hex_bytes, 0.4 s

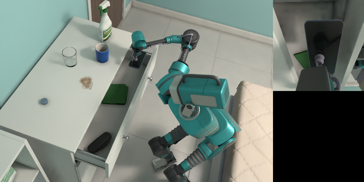R 92 1220 1160, 0 100 6, 99 1 -11, 0. Camera 1405, 6 80 60, 100 -8 0

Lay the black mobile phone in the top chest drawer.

81F7ABC7E7FE80580AFFF
